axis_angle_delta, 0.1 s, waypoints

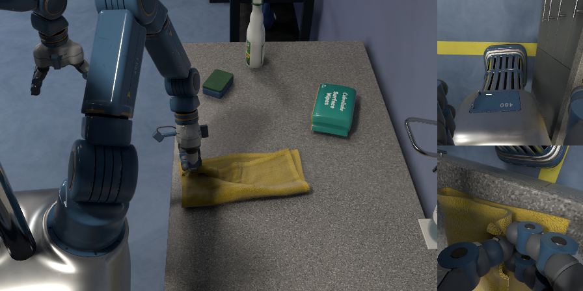R 287 -344 35, -42 -4 -91, 90 8 -42, 0, tips 0 -9 112, 16 5 115, -16 5 113. L 373 -64 260, 0 0 -100, 0 -100 0, 115, tips 0 72 116, 15 -71 117, -15 -71 117. Camera -643 -330 1036, 70 -6 -71, -10 -100 -1

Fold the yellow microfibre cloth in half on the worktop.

right position: 0.7 0.3 -0.1; rotation: 0.68 -0.71 -0.18 0.3; gripper: 0.0; thumb: 0.0 0.2 -0.1; index: -0.1 -0.2 -0.2; middle: 0.0 0.0 -0.1
left position: 0.0 0.0 0.0
